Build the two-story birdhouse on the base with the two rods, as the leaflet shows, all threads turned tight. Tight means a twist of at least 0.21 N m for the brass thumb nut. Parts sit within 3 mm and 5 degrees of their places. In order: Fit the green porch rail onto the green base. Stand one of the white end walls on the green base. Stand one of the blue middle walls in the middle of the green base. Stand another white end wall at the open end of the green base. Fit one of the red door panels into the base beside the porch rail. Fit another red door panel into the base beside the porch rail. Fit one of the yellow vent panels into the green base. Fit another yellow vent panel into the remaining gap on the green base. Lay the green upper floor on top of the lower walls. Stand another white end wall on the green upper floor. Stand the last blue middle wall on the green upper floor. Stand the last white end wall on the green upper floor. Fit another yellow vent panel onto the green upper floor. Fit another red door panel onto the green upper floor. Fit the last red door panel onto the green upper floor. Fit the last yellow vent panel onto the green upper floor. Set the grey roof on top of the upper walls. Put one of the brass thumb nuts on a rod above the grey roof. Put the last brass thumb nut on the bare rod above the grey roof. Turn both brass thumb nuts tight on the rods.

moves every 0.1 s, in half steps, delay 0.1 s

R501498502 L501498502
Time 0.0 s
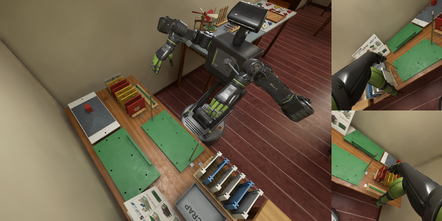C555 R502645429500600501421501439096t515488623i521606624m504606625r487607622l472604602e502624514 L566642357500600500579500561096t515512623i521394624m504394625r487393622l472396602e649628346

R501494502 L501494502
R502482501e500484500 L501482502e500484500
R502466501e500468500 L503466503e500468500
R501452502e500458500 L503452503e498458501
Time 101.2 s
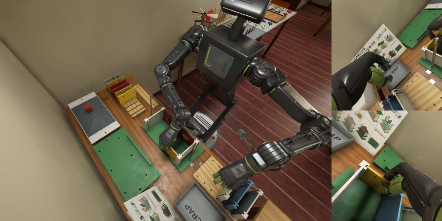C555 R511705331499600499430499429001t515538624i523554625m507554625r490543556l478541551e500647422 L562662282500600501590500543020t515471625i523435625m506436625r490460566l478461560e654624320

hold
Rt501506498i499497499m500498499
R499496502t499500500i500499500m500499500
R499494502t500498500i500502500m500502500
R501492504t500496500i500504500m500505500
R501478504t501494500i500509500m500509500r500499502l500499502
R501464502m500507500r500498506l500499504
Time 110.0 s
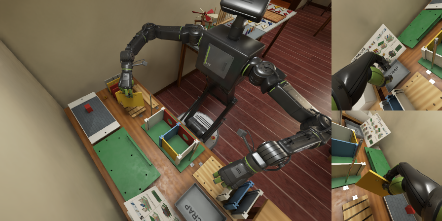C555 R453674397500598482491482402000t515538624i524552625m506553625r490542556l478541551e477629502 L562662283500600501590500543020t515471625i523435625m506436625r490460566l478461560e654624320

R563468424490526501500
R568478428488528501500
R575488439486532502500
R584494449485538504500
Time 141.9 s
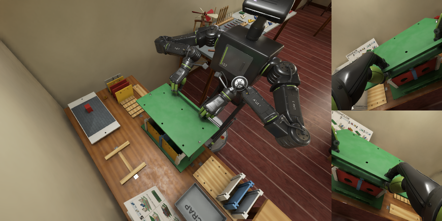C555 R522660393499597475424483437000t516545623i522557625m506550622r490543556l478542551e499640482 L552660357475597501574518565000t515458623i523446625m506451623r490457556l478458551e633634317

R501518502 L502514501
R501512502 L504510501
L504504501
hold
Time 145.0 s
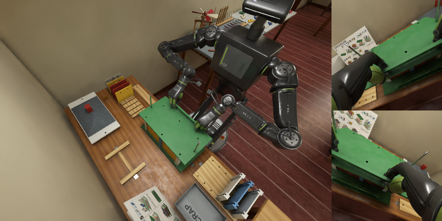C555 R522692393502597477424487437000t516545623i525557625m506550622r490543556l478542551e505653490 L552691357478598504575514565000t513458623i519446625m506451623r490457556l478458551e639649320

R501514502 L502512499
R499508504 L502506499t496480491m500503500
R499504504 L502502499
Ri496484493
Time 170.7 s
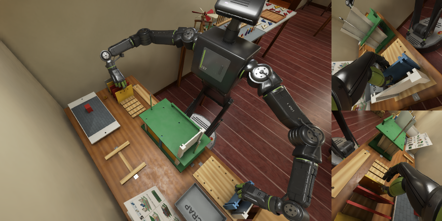C555 R429697440502600500565499424016t515531625i523562625m506563625r490540566l479539560e469636498 L602706270490599492565501424020t515471624i524436625m507435625r490460566l479461560e649636317

Lt500495500i500505500m500505500
Lt500495500i500505500m500505500
Lt500496500i500505500m500505500
Lt500496500i500505500m500506500
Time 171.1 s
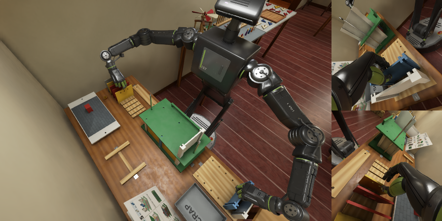C555 R429697440502600500565499424016t515531625i523562625m506563625r490540566l479539560e469636498 L602706270490599492565501424009t515465624i524442626m507441625r490460566l479461560e649636317

Lt500495500i499506500m500506500
Lt500497499i499502499m500501499
Lt501492497i499503498m499502498r500499499l500500499
Lt501486494i499505497m499504496r500500497l501500497
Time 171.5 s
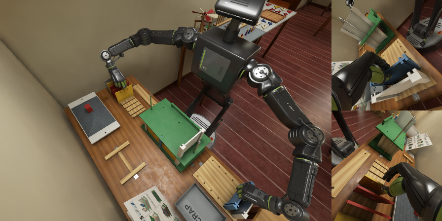C555 R429697440502600500565499424016t515531625i523562625m506563625r490540566l479539560e469636498 L602706270490599492565501424003t515464625i524446626m507446626r490460566l479461560e649636317

Lt501486495m499506497
Li498507498m500507497r500500497l501499497
Lr500500497l501500498
Li498507497r500500497l500500498
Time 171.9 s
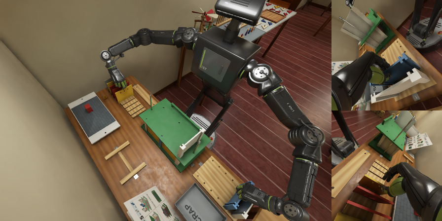C555 R429697440502600500565499424016t515531625i523562625m506563625r490540566l479539560e469636498 L602706270490599492565501424001t515462624i524445625m506445625r490460563l479460556e648636317

Lm499506497r500500497l500500498
L502494501
L502482501r500499497l500499498
L501466502e508480500
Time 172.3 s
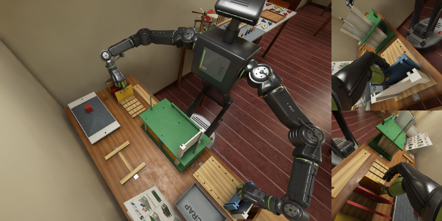C555 R429697440502600500565499424016t515531625i523562625m506563625r490540566l479539560e469636498 L602706270490599492565501424001t515462624i524446625m507446625r490460560l479460554e649636317

L497456505
L492450508i499506498r500499499l500499498
L475438521
L457424534
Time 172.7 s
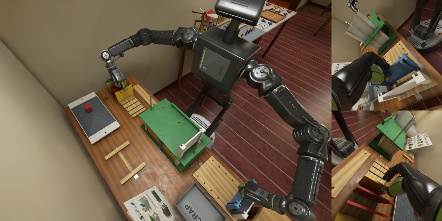C555 R429697440502600500565499424016t515531625i523562625m506563625r490540566l479539560e469636498 L601698271490599492565501424001t515462624i524446625m506446625r490459557l478459552e651631317

L443412544r499499499
L437406550
L431402553
L432404555
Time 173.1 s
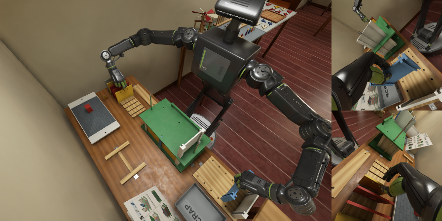C555 R429697440502600500565499424016t515531625i523562625m506563625r490540566l479539560e469636498 L589680279490599492565500424001t515462624i524446625m506446625r490458556l478458551e655626319

L432404555
L430404556e471484483
L430408556e464480481
L431410560
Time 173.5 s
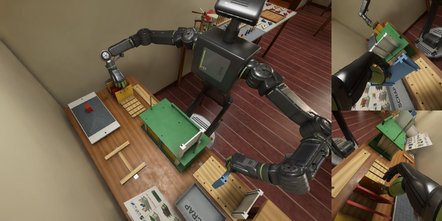C555 R429697440502600500565499424016t515531625i523562625m506563625r490540566l479539560e469636498 L574659291490599492565500424001t515462624i524446625m506446625r490458556l478458551e652623317

L432412563500500500500
L430416566
L431418568
L435424569
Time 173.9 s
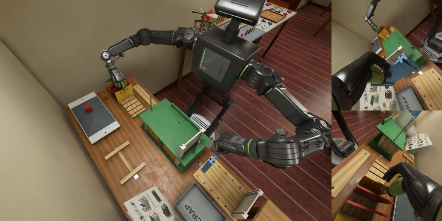C555 R429697440502600500565499424016t515531625i523562625m506563625r490540566l479539560e469636498 L558640304490599491566500424001t515462624i524446625m506446625r490458556l478458551e641619312

L438442570
L440464570e442478491
L438494570e447484493
L436520573500500500500
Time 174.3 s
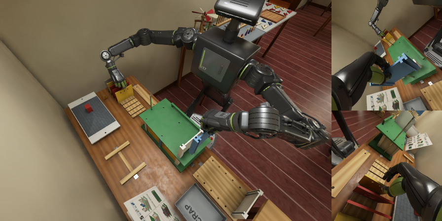C555 R429697440502600500565499424016t515531625i523562625m506563625r490540566l479539560e469636498 L544628320490599491566500424001t515462624i524446625m506446625r490458556l478458551e628615309

L437546576
L437564576
L439576576
L443582573
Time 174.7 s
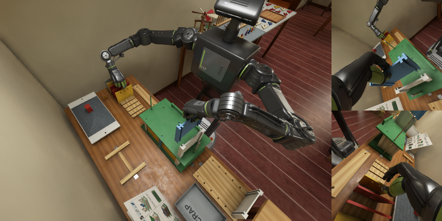C555 R429697440502600500565499424016t515531625i523562625m506563625r490540566l479539560e469636498 L531635334490599491566499424001t515462624i524446625m506446625r490458556l478458551e616616309

L449582565e449526503
Re499500498 L458576554e456526505
L469562541
L479546528
